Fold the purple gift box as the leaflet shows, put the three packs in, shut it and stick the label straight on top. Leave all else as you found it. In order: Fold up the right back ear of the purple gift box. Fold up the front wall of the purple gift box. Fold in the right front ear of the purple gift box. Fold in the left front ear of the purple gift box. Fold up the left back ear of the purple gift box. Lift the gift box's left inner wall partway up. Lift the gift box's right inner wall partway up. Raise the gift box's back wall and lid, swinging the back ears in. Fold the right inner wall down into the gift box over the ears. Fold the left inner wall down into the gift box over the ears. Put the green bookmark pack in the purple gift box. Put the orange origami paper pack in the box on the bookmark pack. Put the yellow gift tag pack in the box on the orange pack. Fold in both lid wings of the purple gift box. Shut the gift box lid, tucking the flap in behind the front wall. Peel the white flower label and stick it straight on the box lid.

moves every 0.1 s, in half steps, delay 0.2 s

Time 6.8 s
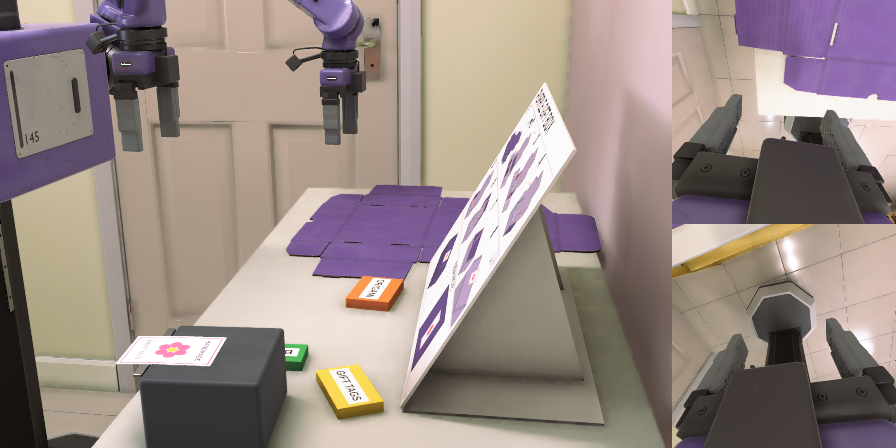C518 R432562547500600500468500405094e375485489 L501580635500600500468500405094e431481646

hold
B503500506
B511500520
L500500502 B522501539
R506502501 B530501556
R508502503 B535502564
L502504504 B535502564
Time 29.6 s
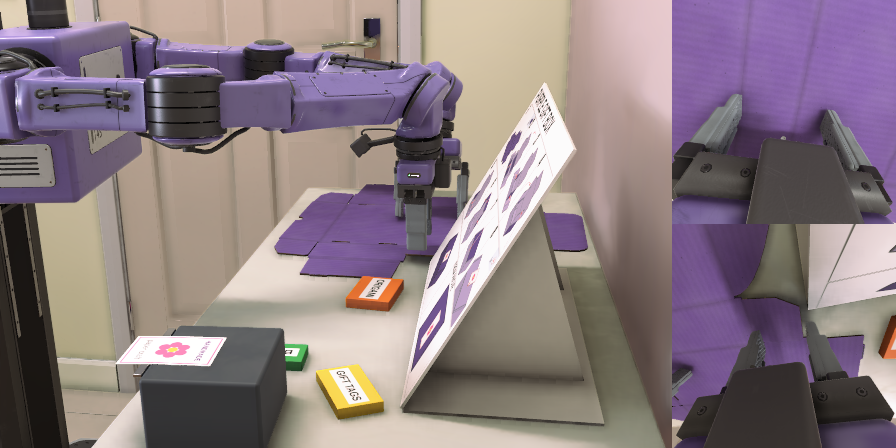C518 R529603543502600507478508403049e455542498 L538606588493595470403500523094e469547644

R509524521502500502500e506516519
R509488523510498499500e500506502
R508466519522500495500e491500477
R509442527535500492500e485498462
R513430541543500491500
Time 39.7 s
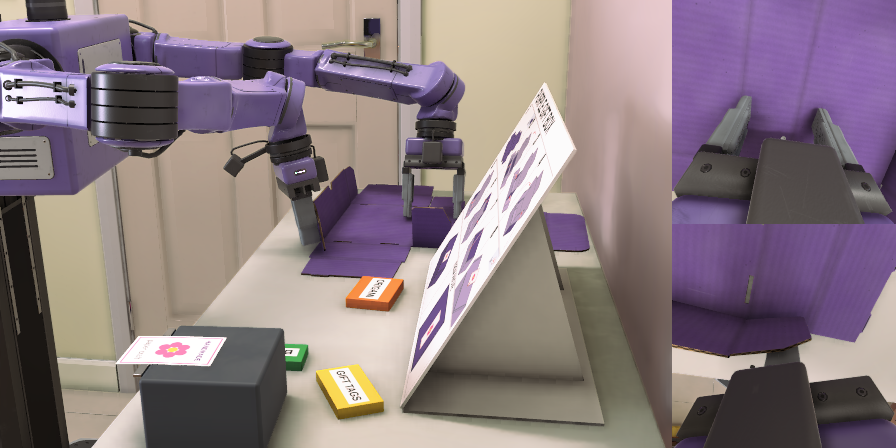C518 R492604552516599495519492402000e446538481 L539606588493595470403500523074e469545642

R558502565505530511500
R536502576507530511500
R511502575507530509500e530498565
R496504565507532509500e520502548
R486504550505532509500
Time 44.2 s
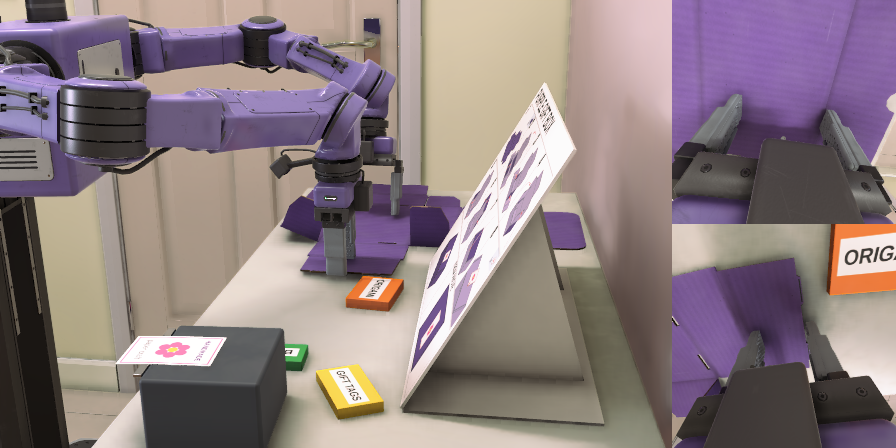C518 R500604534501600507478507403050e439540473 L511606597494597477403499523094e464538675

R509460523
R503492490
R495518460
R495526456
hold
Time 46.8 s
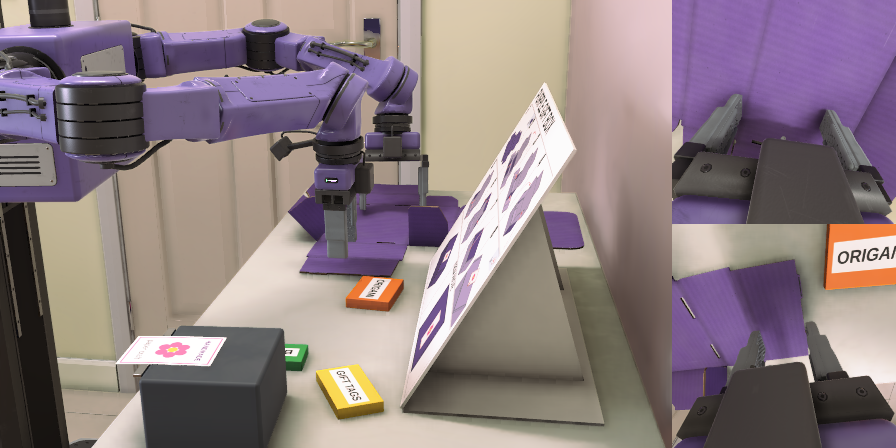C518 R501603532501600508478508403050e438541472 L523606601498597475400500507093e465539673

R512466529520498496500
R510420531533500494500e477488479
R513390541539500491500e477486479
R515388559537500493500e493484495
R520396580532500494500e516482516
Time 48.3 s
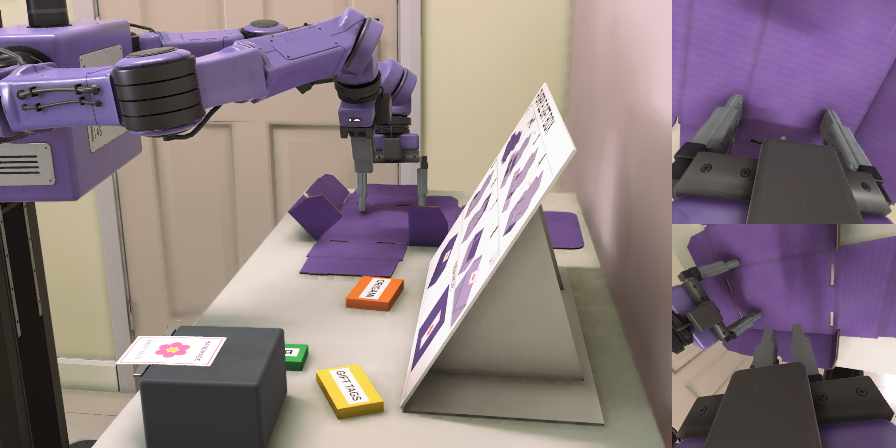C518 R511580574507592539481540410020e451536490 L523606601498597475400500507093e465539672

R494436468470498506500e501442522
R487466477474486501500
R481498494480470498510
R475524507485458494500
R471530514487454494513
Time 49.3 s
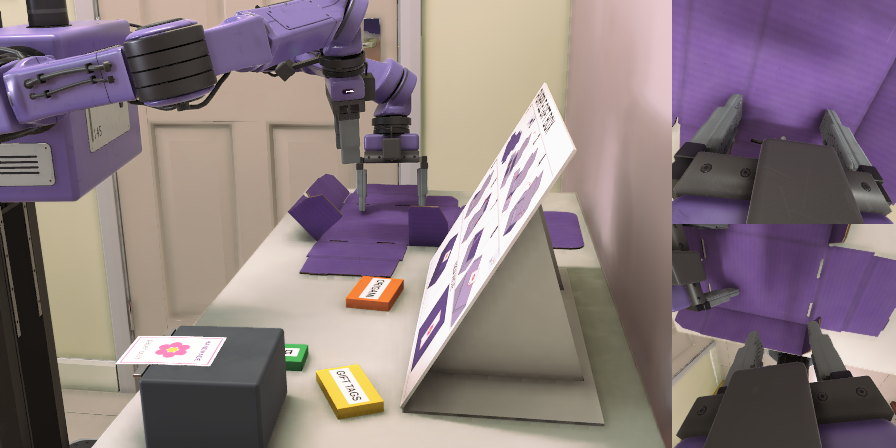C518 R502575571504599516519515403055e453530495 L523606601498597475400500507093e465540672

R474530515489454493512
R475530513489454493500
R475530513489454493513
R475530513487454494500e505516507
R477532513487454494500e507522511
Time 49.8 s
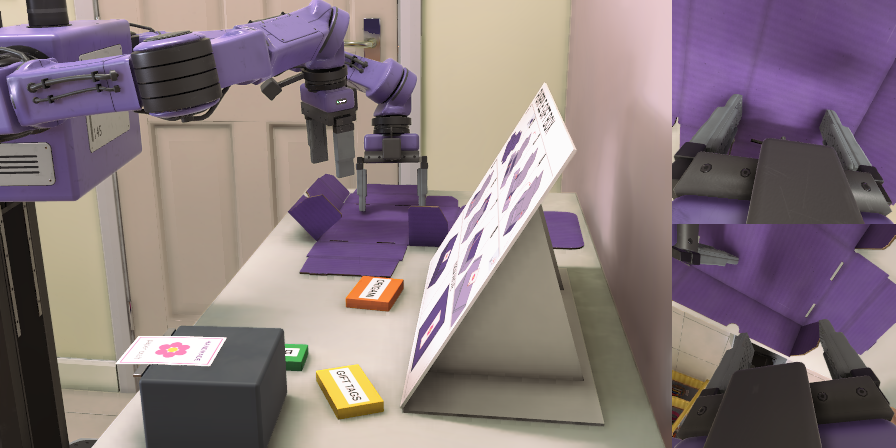C518 R496581574505600508552505415091e454532496 L523606601498597475400500507093e465539672

R479532513489454493500
R483532512489454493500
R485534512489454491500
R487534512487454492500
R492536513487454494500e505528509
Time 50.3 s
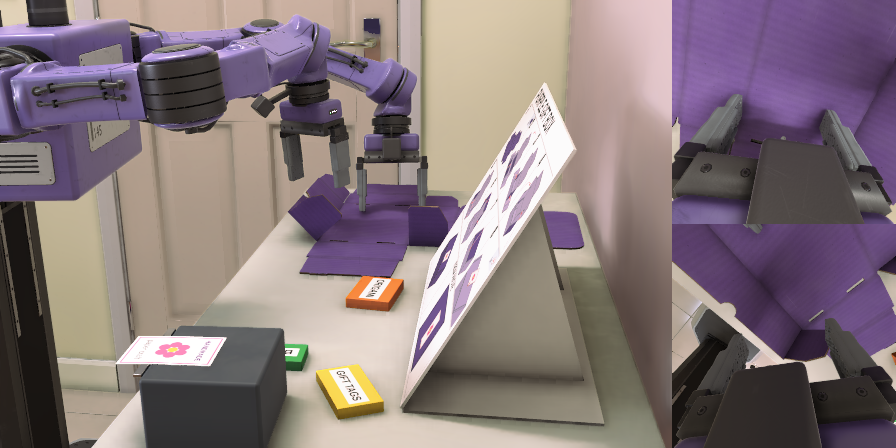C518 R490587577509600502578495438092e455537498 L523606601498597475400500507093e465539672

R498536512489454493500e508534513
R505540509489454493500
R509544509489456493500
R511548509491468495500
R513546508
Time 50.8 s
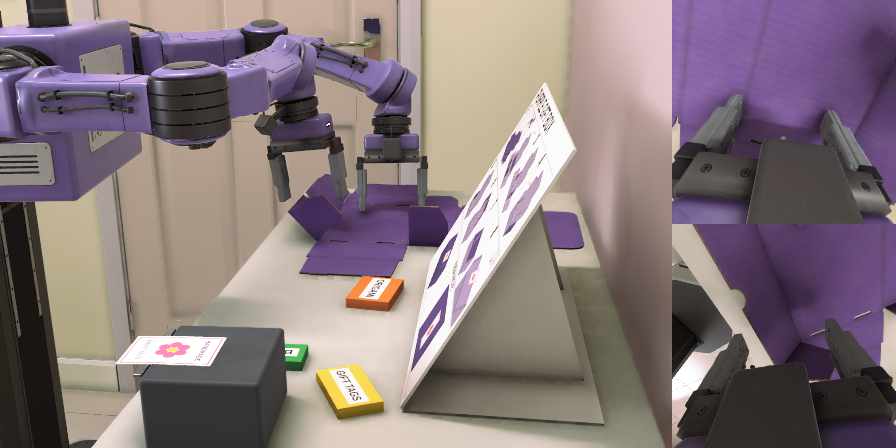C518 R489596579515599497595484473092e456543501 L523606601498597475400500507093e465539672

R532532502501496506500e501528508
R554518493504500516500e504520516
R571512487505500524500e505524522
R575518487505500526500
R559532489505500522500
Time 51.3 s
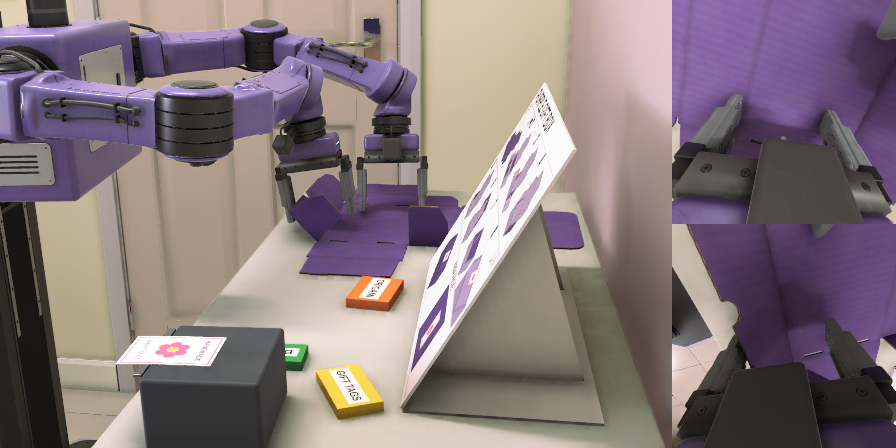C518 R495602579511599498597489480092e457548504 L523606601498597475400500507093e465539672

R539536493504500518500 L500518504
R518540498 L499490504
R508540499 L497458504502498500483
R504534500 L486434514500484500500e486464530
L475428523500470500472e476456547
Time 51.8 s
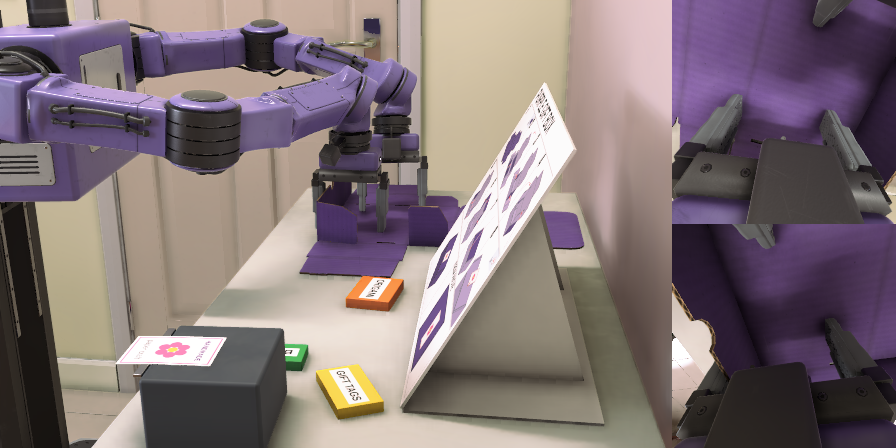C518 R504607577498600501598502480092e458551508 L522606601498597476400500507094e465538673

L466442534500458502500e467460560
L462448537502452502482
L460454537502452502500
R502530500501500510500 L456460538502452502483
L454472538500452502500
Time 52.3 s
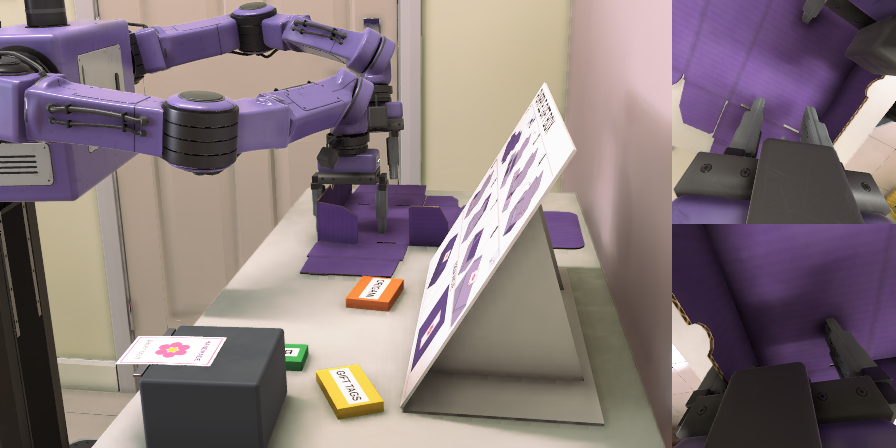C518 R504607577501600500598499480091e458551508 L514590607506597477402501478042e458528684

L452484538500452502484
L450496538502452502500e456484550
L448506539502452502493
L449516541502452502500
L453524540502452500500
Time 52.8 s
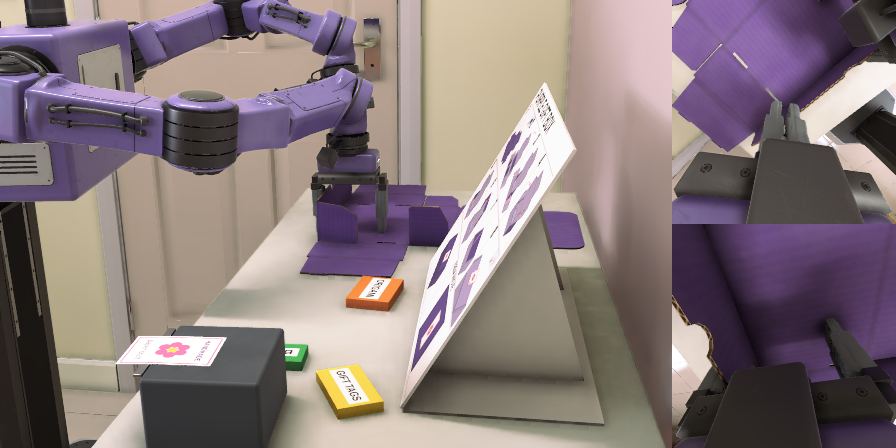C518 R504607577501600500598499480091e458551508 L502585616514597481416502445000e449523695

L460536537502452502500
L468546534502452502500
L477560529500452502500e488512514
L485570528500452500500e493518511
L493580523500452500500e504522503
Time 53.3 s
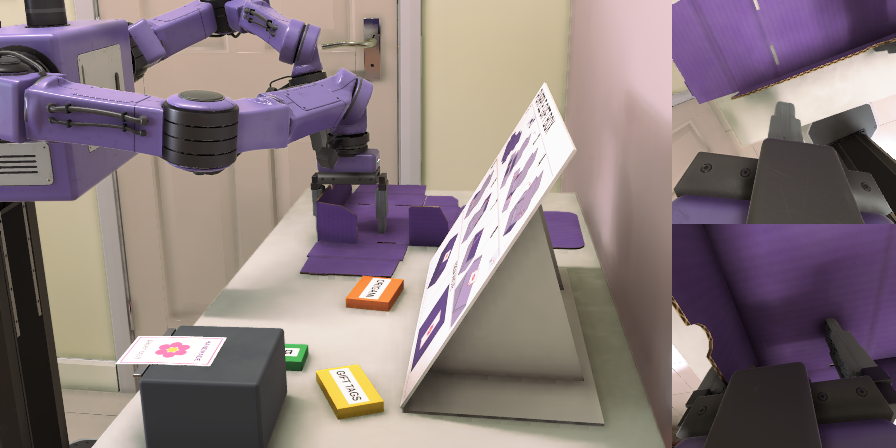C518 R504607577501600500598499480092e458551508 L493591623520597488438503421000e442523702

L497578523502454500500e510518497
L500558514502468502500
L503532508
hold
hold
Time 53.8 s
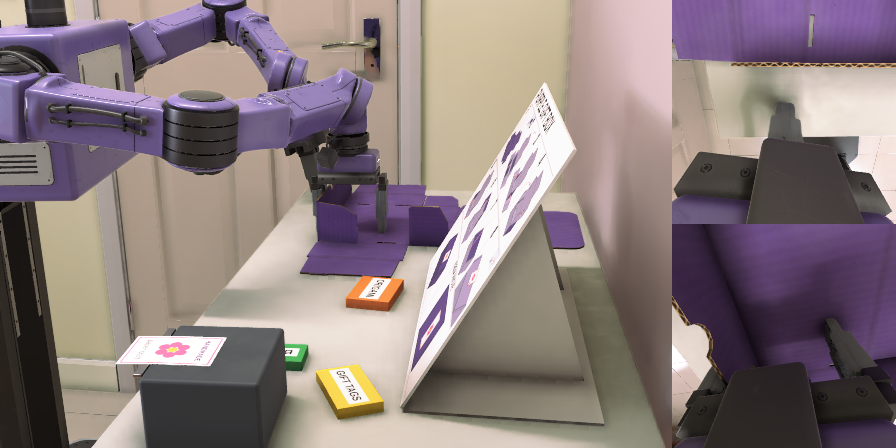C518 R504607577501600500598498480091e458551508 L490605628523597496466504406000e443526702

hold
hold
hold
L510506501
L514508500
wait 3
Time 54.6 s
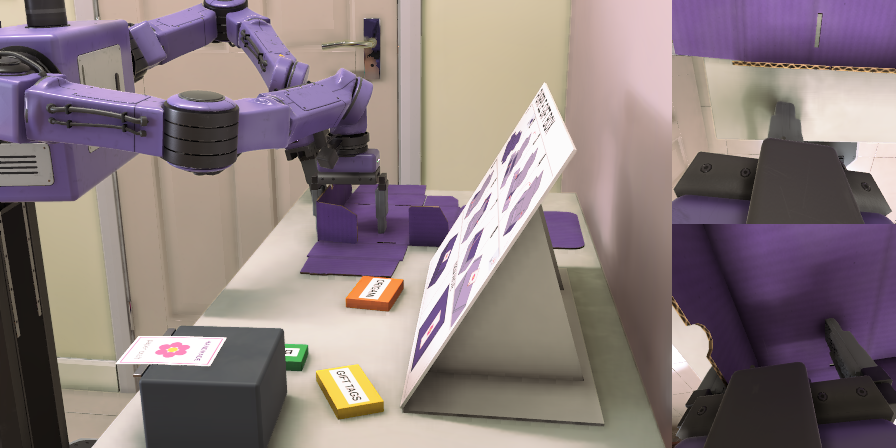C518 R504607577502600500598498480091e458551508 L491606628523597496466504406000e444526701

hold
L525502507498496502500
L546498514496494502500
L569494518493494507500
L580490512491494511500
L586494495488496516500e533506470
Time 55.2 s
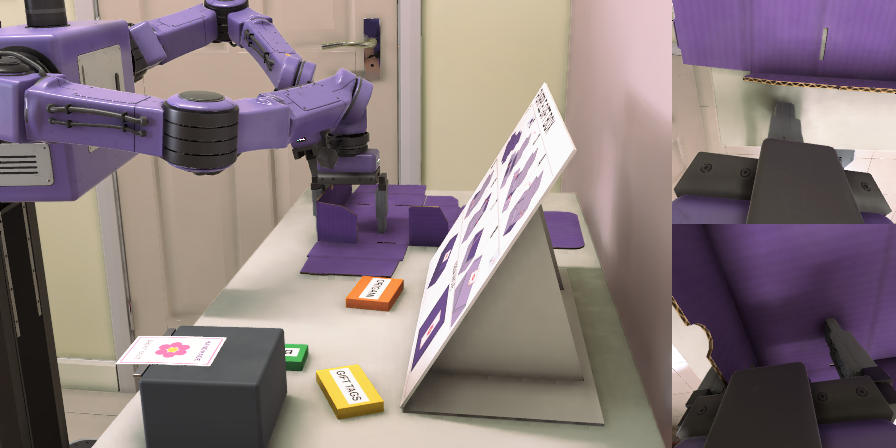C518 R504607577502600500598498480092e458551508 L498605630521598494469501405000e444526701

L587498473488496518500e547508454
L574504449486496518500e555508441
L560504428486494516500e555510437
L530504418486494516500
L506504419488496516500
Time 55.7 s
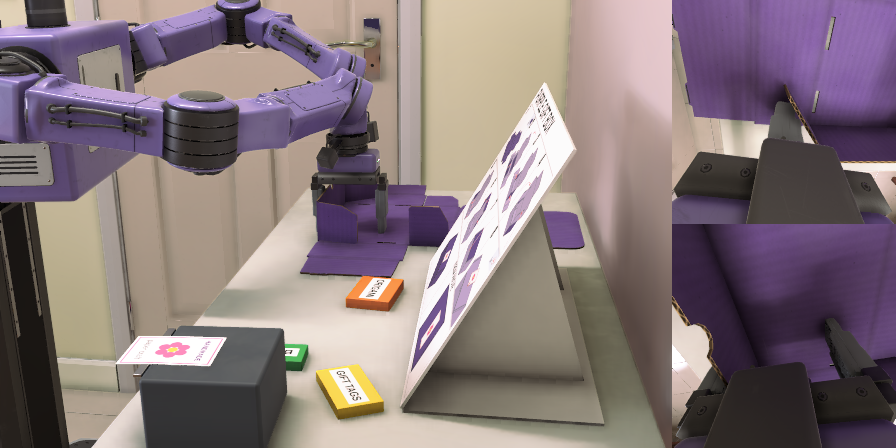C518 R504607577502600500598498480091e458551508 L512603623510599486472489404000e454527691

L483504430488496516500
L471504443486496516500
L469506462486494516500
L479506474486496516500
L509506477
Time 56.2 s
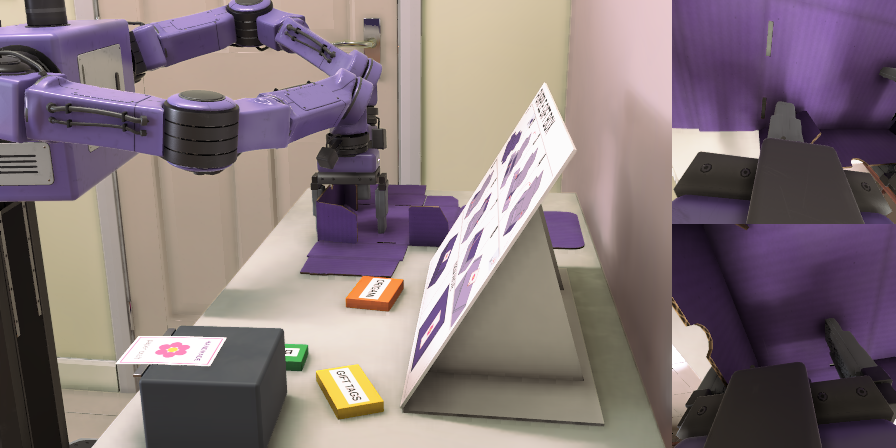C518 R504607577502600500598498480092e458551508 L508603609499597477478477405000e458528684

L545504470495498507500e524518463
L577506472
L595506484500500502517
L603506518508500499500
L605506550514500498530
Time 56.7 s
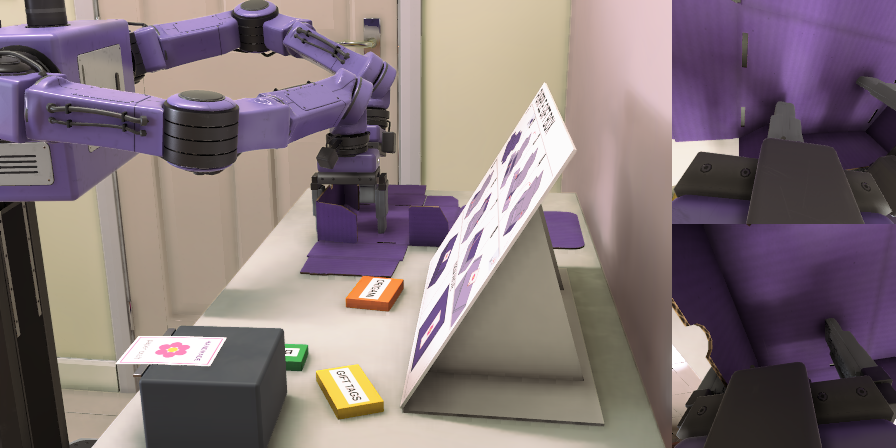C518 R504607577502600500598498480092e458551508 L516603603495596473480473406004e463531676

L606506572520500496500e522516447
L606506578522500495517e519524443
L607506580524500495500
L602506574522500495500
L573508553516500496500
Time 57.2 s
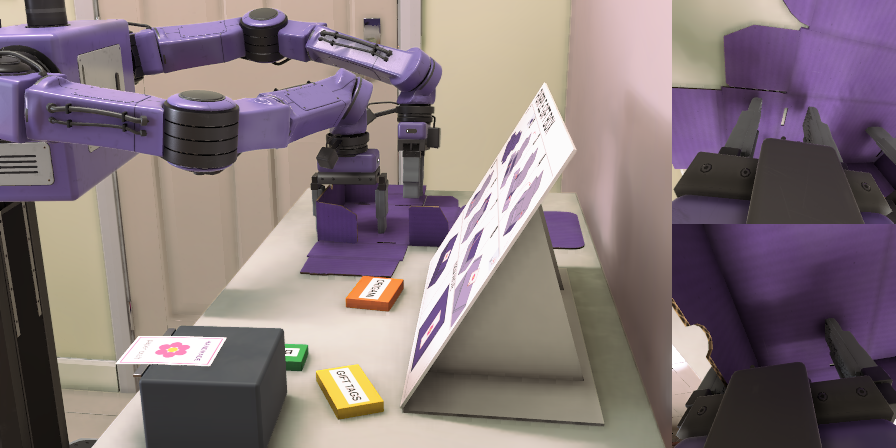C518 R504607577502600500598498480092e458551508 L537603616497599485480485403051e467535663

L542506529
hold
hold
hold
hold
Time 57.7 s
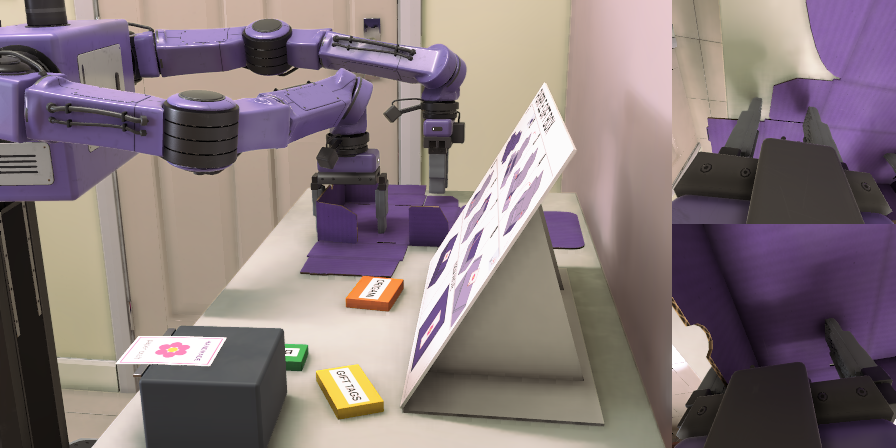C518 R504607577502600500598498480092e458551508 L546603623499600492479492403051e469539654

hold
L506508501
L506510499
hold
L506508499
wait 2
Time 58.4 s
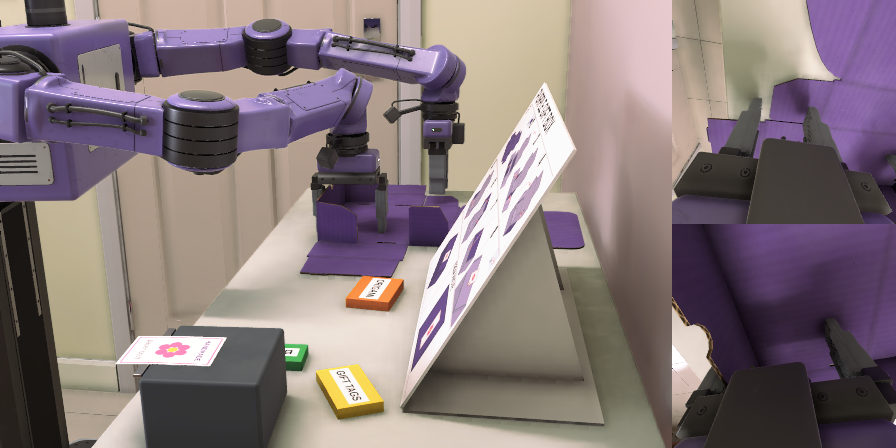C518 R504607577502600500598498480092e458551508 L546604623499600492479492402051e469539654

L505524495
L505538489
L501538478
L501520472
L501498474
L501480478
L501458476
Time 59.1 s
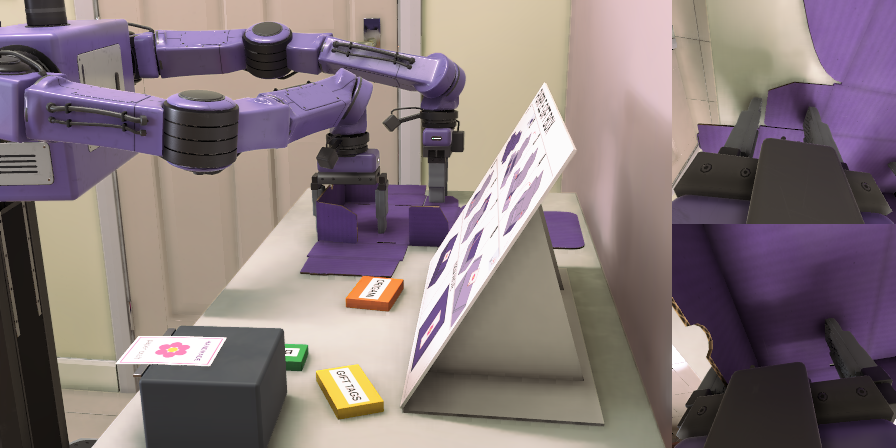C518 R504607577502600500598498480092e458551508 L545607620499600493479493402051e469540653

L501450472
L504476487
L509510511
L511526521
L510520517
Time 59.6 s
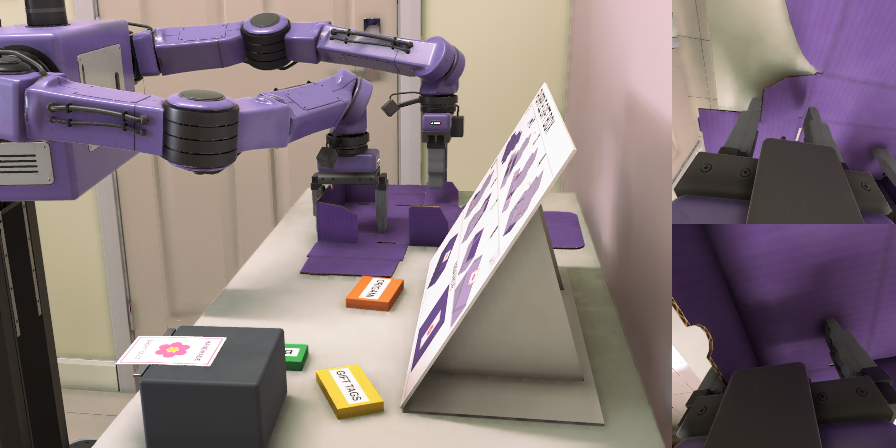C518 R504607577502600500598498480092e458551508 L545599618499600493479493402051e469536653

hold
hold
L506506501
hold
hold
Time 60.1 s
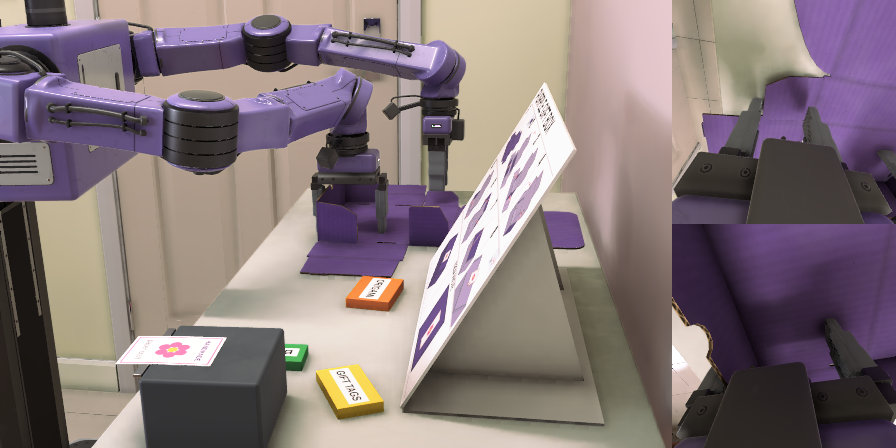C518 R504607577502600500598498480092e458551508 L545602620499600492479492403051e469537654

L508526503
L508542503498500502500
L505542495
L502522484496500502500
L501496478490500503500e497504506
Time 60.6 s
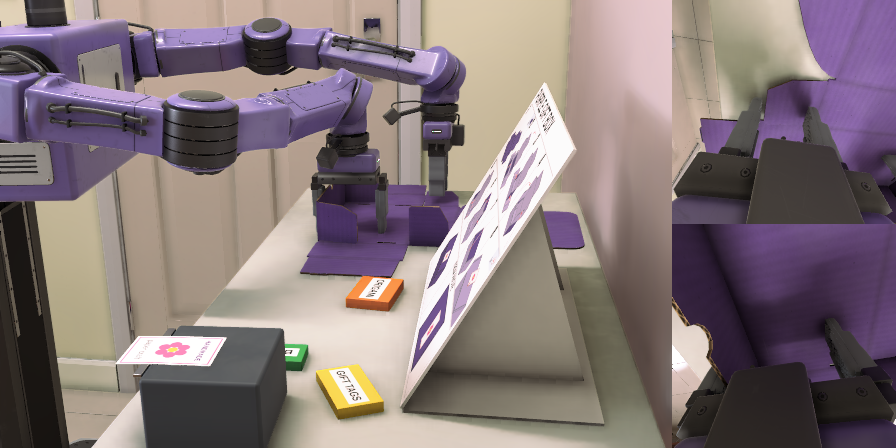C518 R504607577502600500598498480092e458551508 L546606621498600491479491403051e469539653

L502474480480500504500
L501454472469500508500
L499440460461500509500
L495440440459500509500
L493448430461500509489
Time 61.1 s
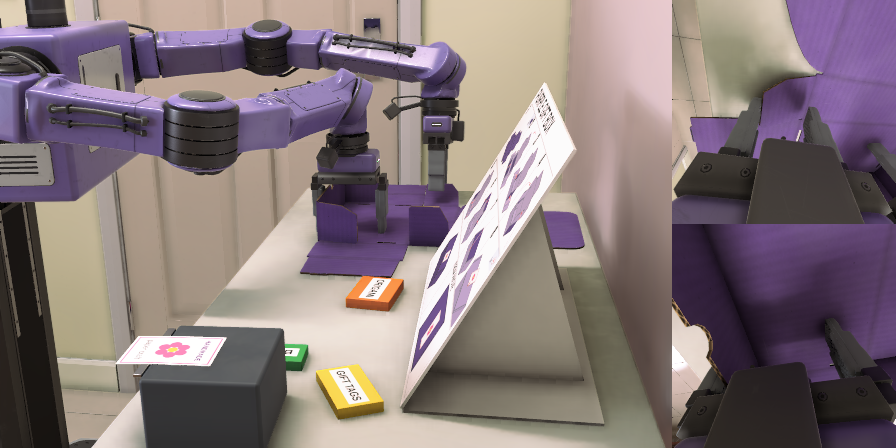C518 R504607577502600500598498480092e458551507 L544599616495597477480477405051e469539655

L493470428471500508500
L493496430480500504480
L494526434488500503500
L494548438494500503492
L496560452
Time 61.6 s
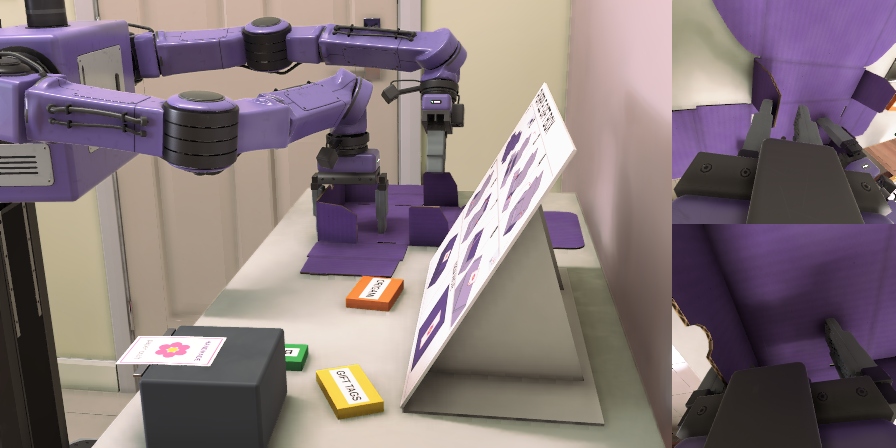C518 R504607577502600500598498480092e458551508 L542592602492590458481457412028e469538655

L500560470
L504548483500500500500
L505530493502500500500
L507484505510500499500e500488502
L510442519520500498500
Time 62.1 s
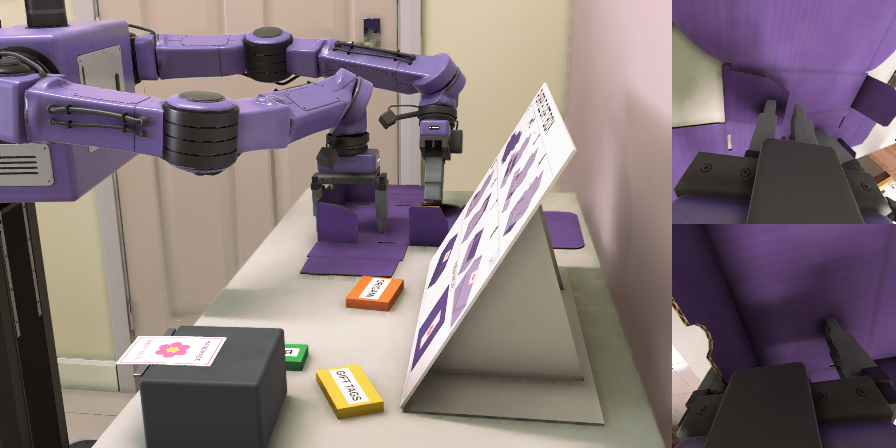C518 R504607577502600500598498480092e458551508 L540602595491590457482456412020e469542651

L511414543532500494500
L511418571537500493500
L505444602537500493500
L498474627533500494515e485454576
L484506633522500497500e477472604
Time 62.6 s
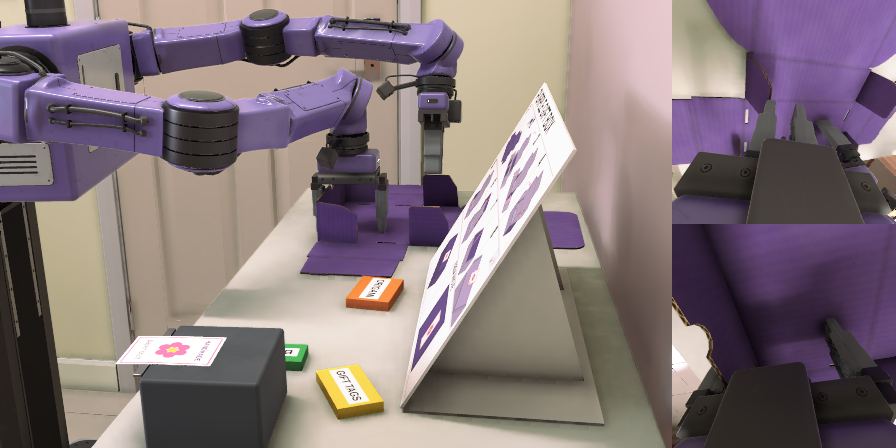C518 R504607577502600500598498480092e458551508 L541587605496597477480477405020e468531654

L471526626510500501527e468490617
L458544618496500502500e459508628
L451556611489500505500
L450566605483500506500
L457572594479500507500
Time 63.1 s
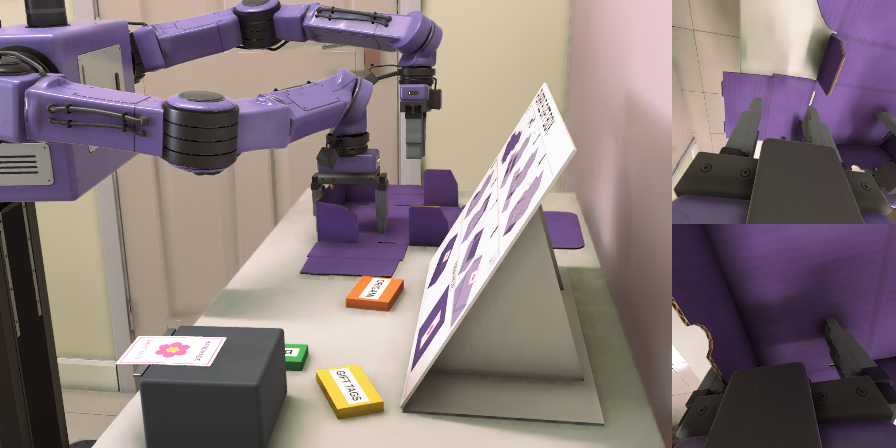C518 R504607577502600500598498480092e458551508 L533591632498599484480483403050e461529679

L473572572481500506500
L486566546483500506500
L498546520488500503500
hold
hold
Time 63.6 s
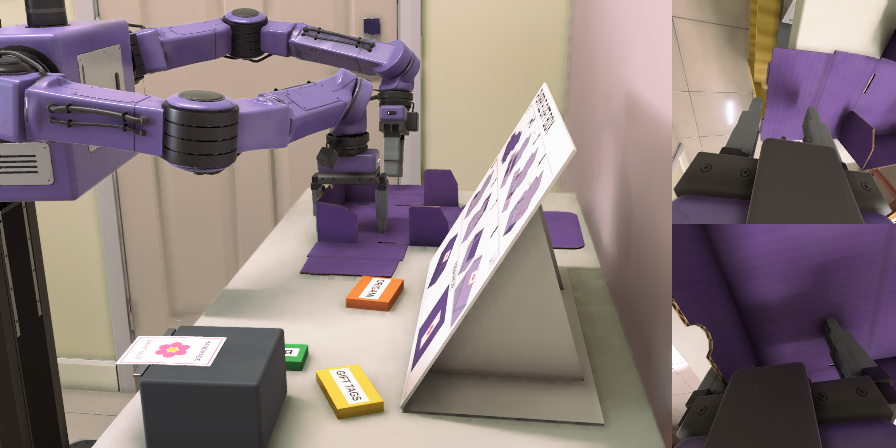C518 R504607577502600500598498480092e458551508 L526604647494595470481469407050e454536693

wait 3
R500506500e501508506 L506512497498500502500
R496486500 L505516495
R478486505 L503520494496500502500
R461492509 L501516492
R459516507 L495514491496500500500
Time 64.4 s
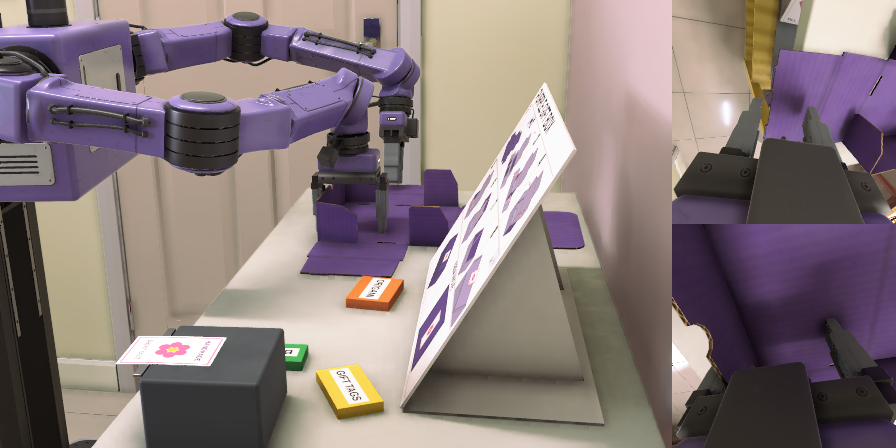C518 R504606578499600500598501480092e458551507 L527607646493595469481468407050e454537693

R474536503e495522495 L497512490496500500500
R494536501 L498498484
R498532500 L500480480
L499462476504500500500
L499452476506500499500e500478498
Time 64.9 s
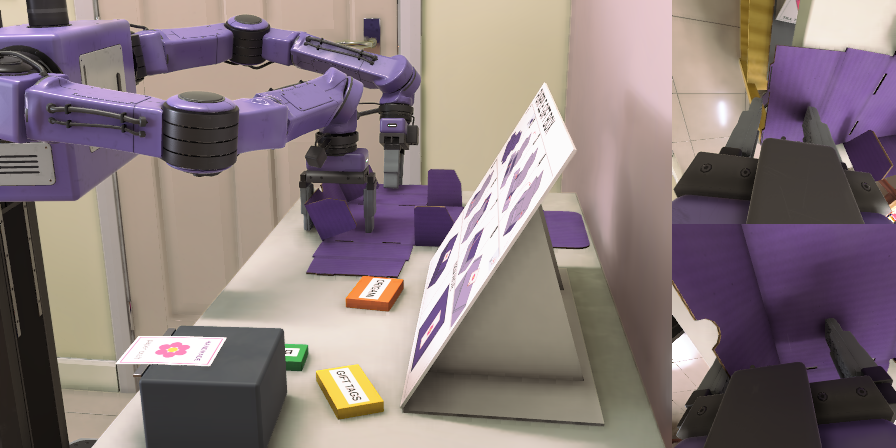C518 R499607579501600500598499480092e457552506 L526607644493594466481466408050e454537692

L499448472506502499500e501478496
L498442468e501482496
L497428456496502502500e501470492
L493414440490500503500e503468490
L488406419484500504500
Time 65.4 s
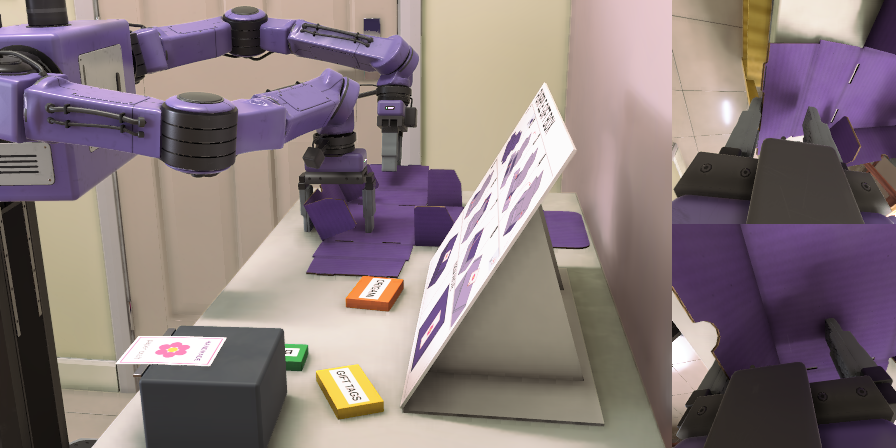C518 R499607579502600500598498480092e457552506 L525594639494595470481470407050e454532692

L486412403480500504490
L483434393
L485458391490500503481e518480466
L483488391e521488461
L486510399498500502492e523496459
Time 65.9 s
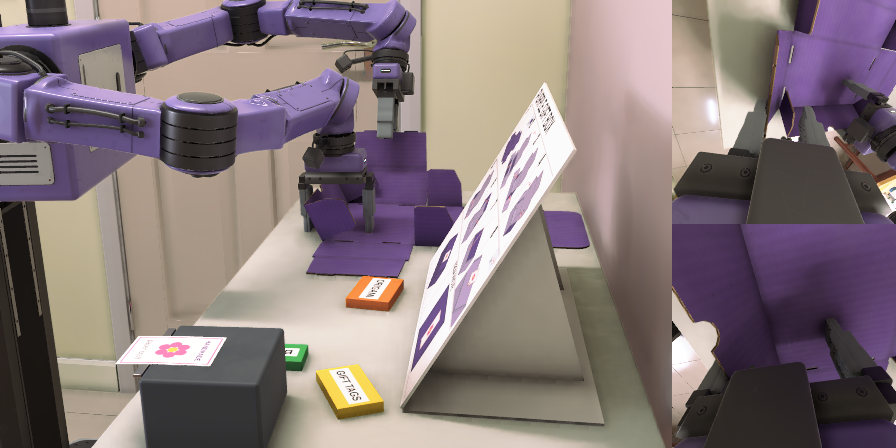C518 R499607579502600500598498480092e457551506 L521577619492592461481460410029e456525687

L487528415e520504465
L492534436500500500500
L498504468506500499500
L506468499516500498500
L511440523524502495500
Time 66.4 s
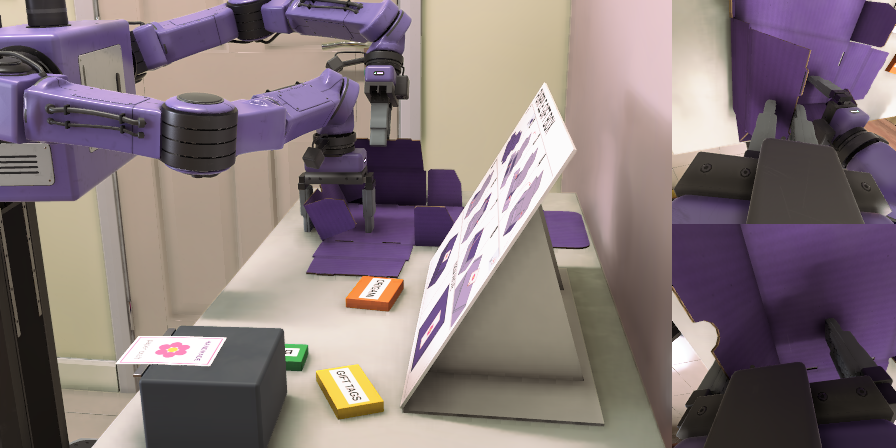C518 R499607579502600500598498480092e457552506 L517579603492592461482460410021e460525680

L514438535528504495500
L517474526521516491500e500480484
R496522500 L520514512511530489503e509510489
R492488501 L522544497502542488500e513532494
R484450502 L521552493501546488516
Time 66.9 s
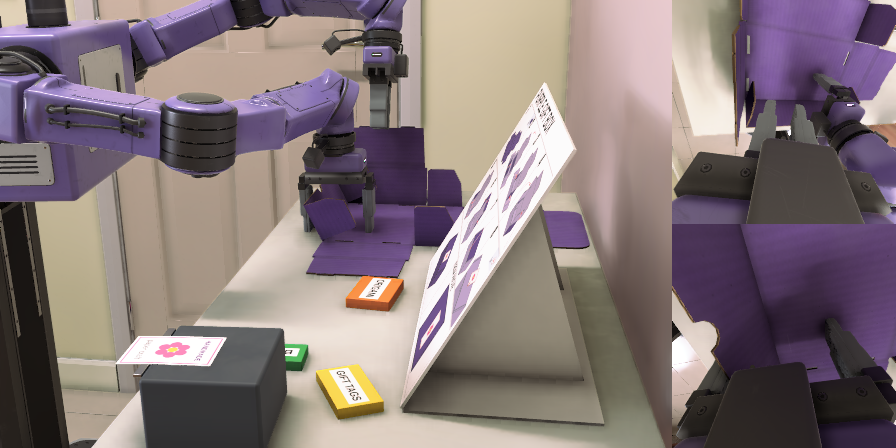C518 R499607579502600500598498480092e457552506 L519571607496597476473476407024e460518676

R476406505e503444496 L517550492500546486500
R472382501501502506500e503432492 L511544491498546486517
R480404484500516502500e496446480 L505540493498546484500
R497444462500532502500 L506542497498546486516
R511472444500544502500 L502544502498546486500
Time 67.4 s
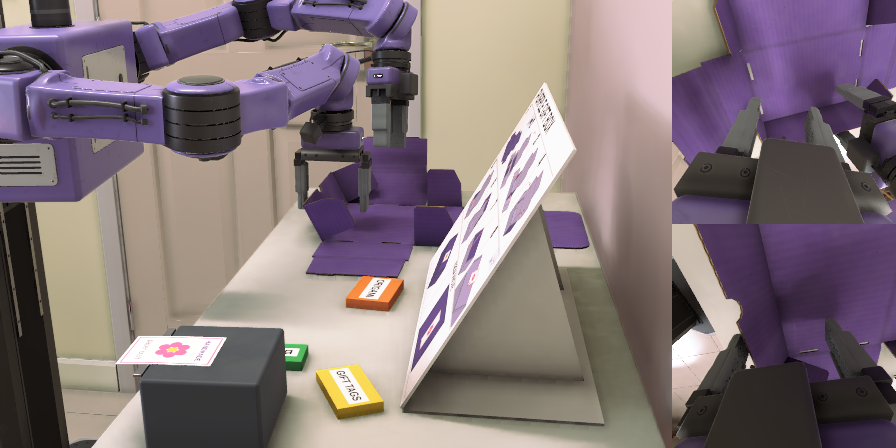C518 R495593579498600500598502479092e457542504 L522580605497597477443479420057e462525674

R514482438500546502500 L498544502500546486517
R513484440500548502500 L495544505500546486500
R513484440500548500500e481486458 L493542505498546486504e500534514
R515486442500548500500 L492544503498546486500e500536514
R515490440500546500494 L494546497498546486500e503538508
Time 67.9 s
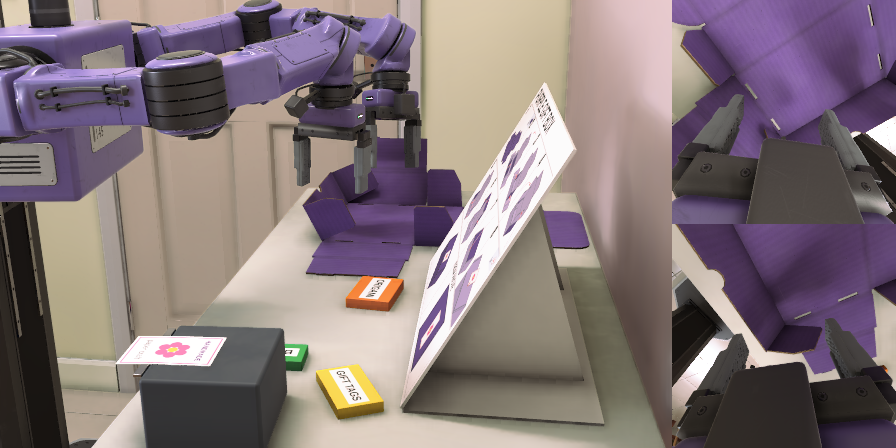C518 R497586568497600502586503450092e454536495 L522590605499597477417486445094e463531677

R515492442500546502500 L498546486500546486500
R513496442500546502494 L502546480500546486500
R511500444502548500500 L508544467498546486500
R511506446500548500496e478498466 L511542462499544488500
R508514449500548500500e478506466 L508540469499532492500
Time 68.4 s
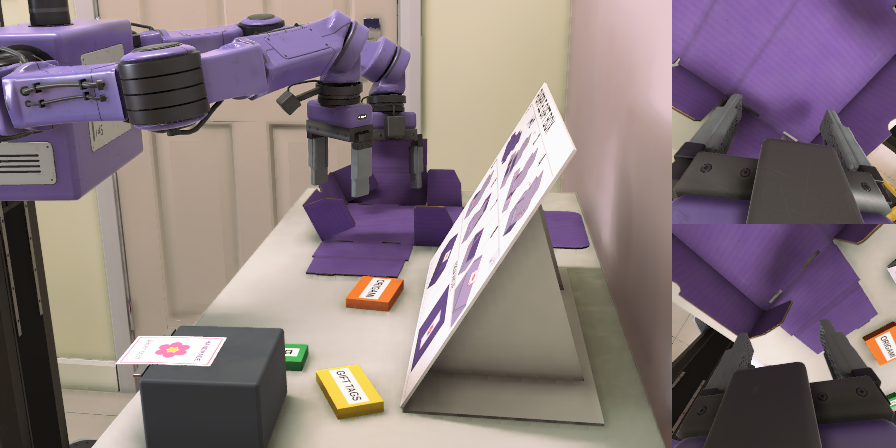C518 R500584554498600503560504420080e449533487 L522600603501597476402496481094e464538676

R508524451500546502496 L504536483
R507532455500546500500 L501536496
R505538459500546500500 L500534500
R503542459500548500500 L500530502
R505550459500548502500
